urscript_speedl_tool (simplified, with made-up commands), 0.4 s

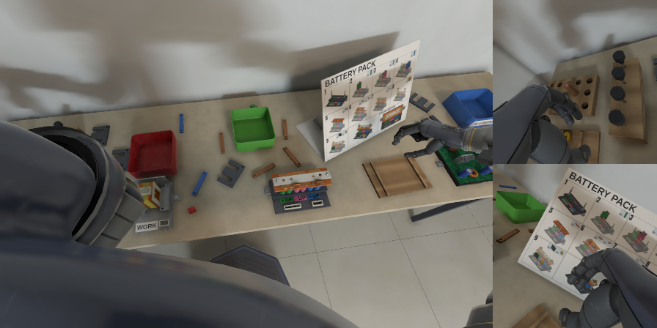R 486 565 356, -33 94 4, -54 -23 81, 34, tips 15 22 124, 23 71 125, 6 71 125, -10 40 66, -21 39 59. L -693 569 309, 1 100 4, 66 2 -75, 36, tips 15 -22 124, 24 -72 126, 6 -72 126, -10 -40 66, -21 -39 59. Base. Head 22 62. Camera 1557, 0 88 47, 100 0 0

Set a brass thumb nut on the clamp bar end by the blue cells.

right: speedl(in_tool([0.001, 0.001, 0.000, 0.00, 0.00, 0.00]), a=5)
right: rq_move(165)
right: set_thumb([0.000, 0.000, 0.000])
right: set_index([0.000, 0.000, 0.000])
right: set_middle([0.000, 0.000, 0.000])
right: set_ring([0.000, 0.000, 0.000])
right: set_little([0.000, 0.000, 0.000])
left: speedl(in_tool([-0.065, -0.046, 0.122, -0.07, -0.06, -0.18]), a=5)
left: rq_move(160)
left: set_thumb([0.000, 0.000, 0.000])
left: set_index([0.000, 0.000, 0.000])
left: set_middle([0.000, 0.000, 0.000])
left: set_ring([0.000, 0.000, 0.000])
left: set_little([0.000, 0.000, 0.000])
set_base([0.000, 0.000, 0.000])
set_head([0.00, 0.00])
